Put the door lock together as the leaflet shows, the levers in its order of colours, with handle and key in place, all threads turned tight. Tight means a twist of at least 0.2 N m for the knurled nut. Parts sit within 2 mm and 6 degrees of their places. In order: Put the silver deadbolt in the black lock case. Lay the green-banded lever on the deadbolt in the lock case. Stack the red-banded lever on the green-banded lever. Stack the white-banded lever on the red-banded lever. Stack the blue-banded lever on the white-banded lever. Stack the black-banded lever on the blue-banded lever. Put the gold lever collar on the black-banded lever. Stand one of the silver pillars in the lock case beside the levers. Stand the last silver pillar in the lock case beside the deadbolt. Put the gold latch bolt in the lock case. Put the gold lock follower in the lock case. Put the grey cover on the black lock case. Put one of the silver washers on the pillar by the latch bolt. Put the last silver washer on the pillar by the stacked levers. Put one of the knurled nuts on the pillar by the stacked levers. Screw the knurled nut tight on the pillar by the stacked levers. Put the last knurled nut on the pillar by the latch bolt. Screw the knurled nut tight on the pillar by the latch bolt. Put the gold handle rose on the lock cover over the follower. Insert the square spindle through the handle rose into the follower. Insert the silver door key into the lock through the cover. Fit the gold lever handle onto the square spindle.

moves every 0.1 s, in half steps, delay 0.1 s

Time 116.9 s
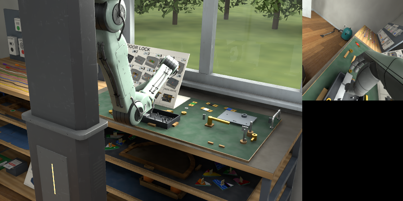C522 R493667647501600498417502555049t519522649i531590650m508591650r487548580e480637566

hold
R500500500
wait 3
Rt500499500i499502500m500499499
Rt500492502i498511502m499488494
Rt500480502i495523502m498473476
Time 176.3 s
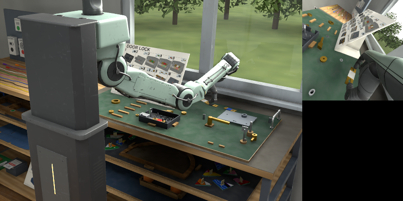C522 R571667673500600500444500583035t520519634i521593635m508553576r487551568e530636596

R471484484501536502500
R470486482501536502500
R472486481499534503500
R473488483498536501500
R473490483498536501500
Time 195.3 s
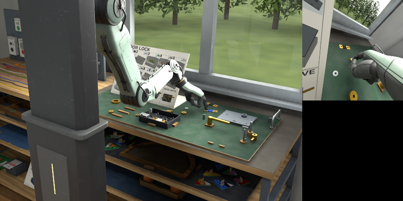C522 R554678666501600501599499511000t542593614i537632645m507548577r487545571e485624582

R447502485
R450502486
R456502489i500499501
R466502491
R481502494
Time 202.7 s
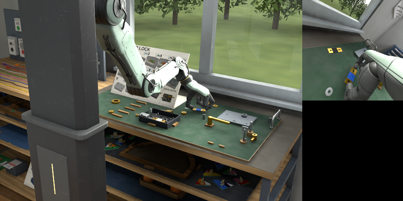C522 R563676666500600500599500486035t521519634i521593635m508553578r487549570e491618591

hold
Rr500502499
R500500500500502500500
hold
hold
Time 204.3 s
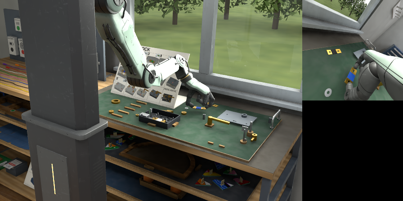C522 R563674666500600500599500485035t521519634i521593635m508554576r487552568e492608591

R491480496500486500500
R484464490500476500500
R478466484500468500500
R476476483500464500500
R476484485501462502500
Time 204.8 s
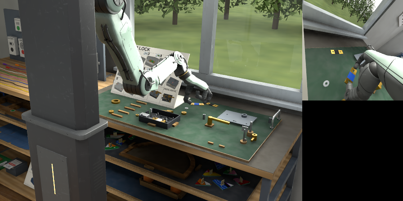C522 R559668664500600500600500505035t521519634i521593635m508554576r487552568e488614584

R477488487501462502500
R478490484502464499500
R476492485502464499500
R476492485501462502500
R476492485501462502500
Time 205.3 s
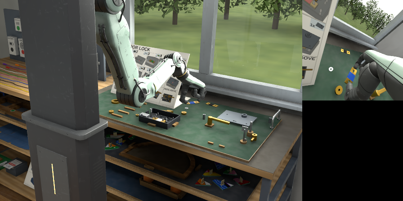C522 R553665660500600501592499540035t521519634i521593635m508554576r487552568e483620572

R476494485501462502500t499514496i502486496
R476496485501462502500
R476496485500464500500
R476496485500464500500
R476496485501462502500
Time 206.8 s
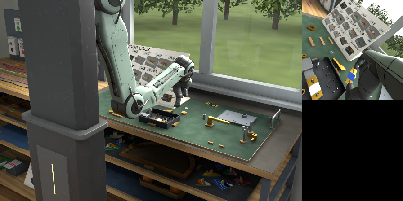C522 R533662648498600501507499600035t520519634i521594635m508554576r487552568e480625556

R476502485499462503500
R478502484499464503500
R477502487498464501500
R477502487498462501500
R476504485499462503500
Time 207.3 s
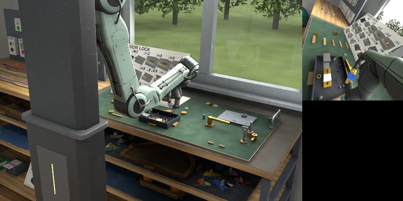C522 R526663644498600500471500596035t520519634i521594635m508554576r487552568e482625557

R476506485499462503500
R475506486498464501500
R475506486498464501500
R477506487499462503500
R477508487499462503500
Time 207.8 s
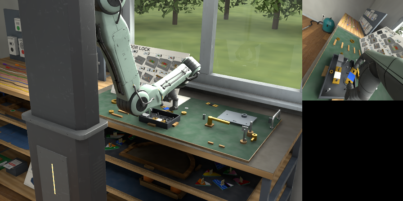C522 R520665640497600498439500579035t520519634i521594635m508554576r487552568e484624560

R475510486498462501500
R476514485500464500500
R477516487500464500500
R480522488498470501500
R485526492498478501500
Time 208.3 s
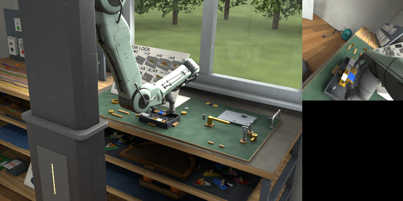C522 R513669637498600497415500553035t520519634i521594635m508554576r487552568e486623563

R491518496
hold
hold
hold
R500500496499502503500
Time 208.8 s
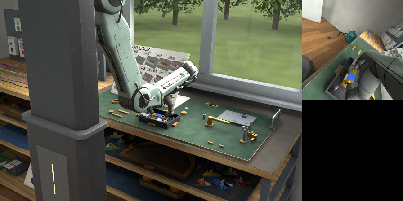C522 R512672636498600496412500547035t520519634i521594635m508554576r487552568e486622564

R501500493497502504500
R502500495
hold
hold
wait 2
R500502500
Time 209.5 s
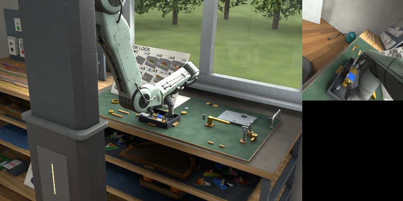C522 R512672635496600495412499548035t520519634i521594635m508554576r487552568e486622563

R500506500
R500508500
R500508500
R500508500
R500510500
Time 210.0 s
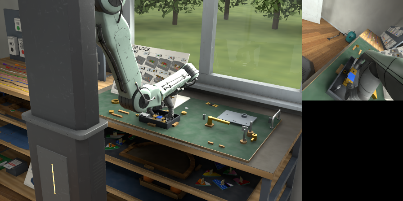C522 R512673635496600495412499548035t520519634i521594635m508554576r487552568e486622563

R500512500
R500508500
hold
hold
R500496500t501510497i502490498
R500490500t500504499i500496499
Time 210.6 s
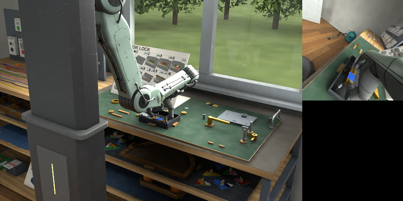C522 R512675635496600495412499548035t520519634i521594635m508554576r487552568e486622563

R500482500t500500501i500500501
R500474500t499499502i499501502
R500464500t499498503i499501503
R500460500t499497504i499503505m500499504r500499503
R500476500t500498503m500499508r500499506
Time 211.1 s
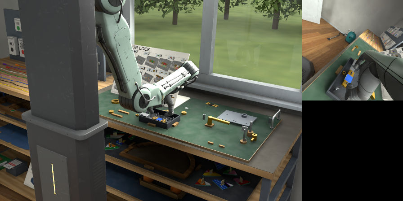C522 R512669635496600495412499548037t519519636i520595637m508554576r487552568e486622564

R500492500m500498509r500499506
Rt500499502m500500507r500499506
Ri500499500m500500506r500498505
Rt501500501i500500501r500498504
Rt518507502i500510501m499500509r500499504
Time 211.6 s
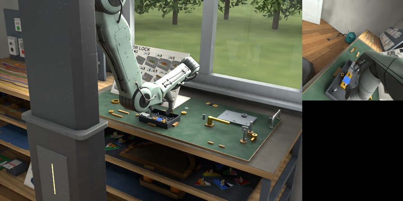C522 R512666635496600495412499548039t519516640i520597641m508552586r487550575e487622564

Rt549530497i503536499m498514539r500497519
Rt564555482i509557488m497566561r496527556
Rt550574462i510555480m498618533r492587558
Rt511577453i510534482m500616493r491623518
Rt484558463i507514489m501570471r495598483
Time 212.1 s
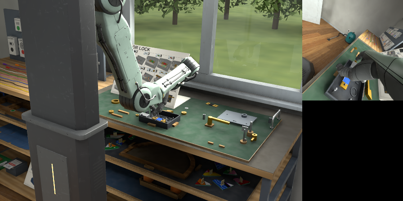C522 R512666635496600495412499548043t578553633i525643637m505586645r485556619e487622564

Rt481533478i505508492m501514490r499536483
Rt490509495i503501499m500490508r500504497
Rt493492512i503490510m500438526r502472518
Rt487481521i503472522m501387497r506410511
Rt475475521i502468522m501388449r508383465
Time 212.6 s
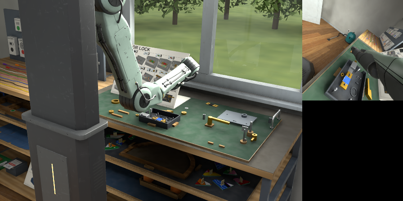C522 R512666635496600495412499548028t573622589i534667620m506671634r478664626e487622564

Rt475481512m500432432r506414434
Rt482488506i500489505r503466439
Rt492496500i500496502r501497474
Rt498497502m500500492r500500492
R502498504500502500500t500498501m500501494r500501495
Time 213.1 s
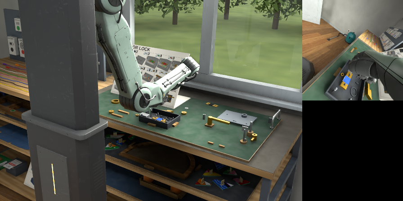C522 R512666635496600495412499548000t542595613i537633645m507547583r487544576e487622564

R516488514500514500500t500498501r500501496
R534480525502526499500
R544482533502532499500
R547488534502536499500
R544492533502538499500
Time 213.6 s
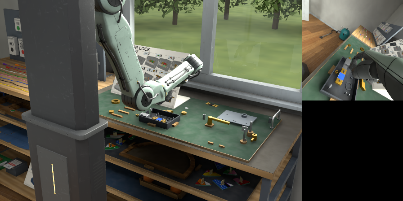C522 R518663640496600496422499562000t542593614i537632645m507548578r487545571e489621566

R542492532501538497500
R544494531501538497500
R544498531501538497500
R544498531501538497500
R544498531501538497500
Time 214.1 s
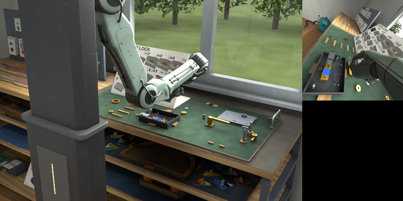C522 R530661649495600498449499586000t542593614i537632645m507548578r487545571e493619567

R542500532501538497500
R542502532503540496500
R541502531503538496500
R541502531501538497500
R542504532501538497500
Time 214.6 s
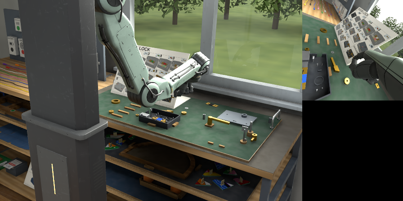C522 R542661658496600500483499599000t542593614i537632645m507548578r487545571e494618569

R542504532501538497500
R541506531501538497500
R539508531500538496500
R539508531500538496500
R542508532501538497500
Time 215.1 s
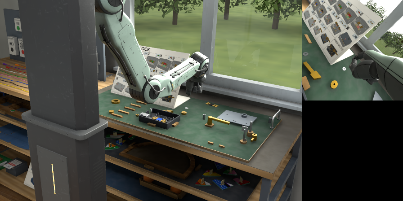C522 R554663666498600501519500598000t542593614i537632645m507548578r487545571e496616573

R542512532499538498500
R542514532498538496500
R540518533500538496500
R536524531500536496500
R530530523499528498500
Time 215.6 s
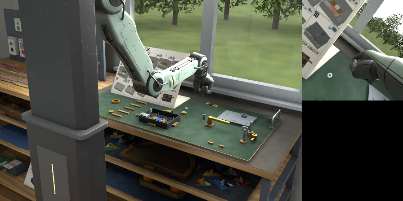C522 R565666675499600501553500585000t542593614i537632645m507548578r487545571e499612581

R519530515499518498500
R509518509
R501506502
hold
hold
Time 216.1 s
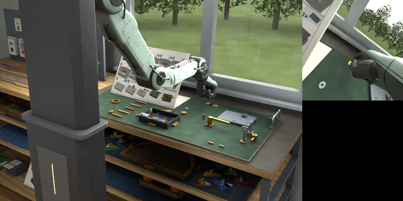C522 R570672679500600500565500576000t542593614i537632645m507548578r487545571e501608586

R501516497
R503530496
R501532497
R500524500
hold
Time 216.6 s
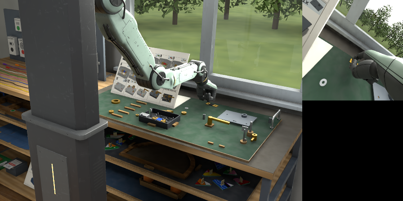C522 R571676678500600500565500576000t542593614i537632645m507548578r487545571e501608586

R500504500
Ri500500499
hold
R498502496
R492502480i500499500
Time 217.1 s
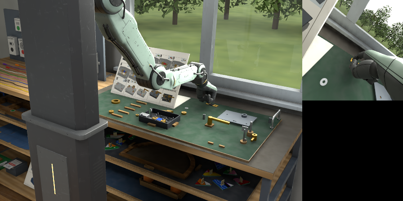C522 R571678679500600501565499576000t542593614i537632645m507548578r487545571e501608586

R485502463i500498501
R481502456
R480500454
R482502453i500498501
R483502455i500498501
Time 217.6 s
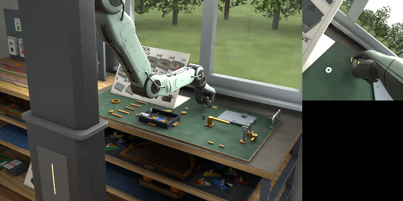C522 R567678670500600501565499576000t542593614i537632645m507548578r487545571e496614577

R483502455
R481502456
R480502454
R482502453
R483502455i499498501
